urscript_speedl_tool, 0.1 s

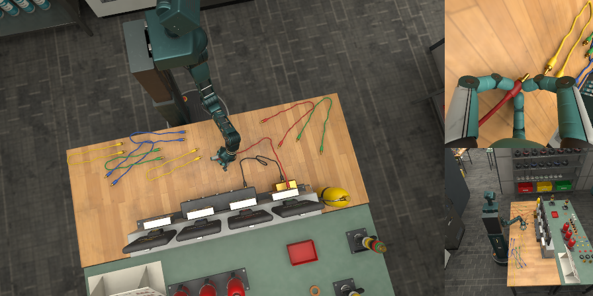R -36 1462 144, -58 80 -14, -59 -30 75, 17, tips 0 -18 135, 12 7 134, -15 9 135. Base. Camera 1482, 0 99 14, 100 0 0

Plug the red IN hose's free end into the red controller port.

speedl(in_tool([0.025, 0.015, -0.039, 0.00, 0.00, 0.00]), a=5)
rq_move(252)
set_thumb([0.000, 0.000, 0.000])
set_index([0.010, 0.007, 0.007])
set_middle([0.000, 0.000, 0.000])
set_base([0.000, 0.000, 0.00])
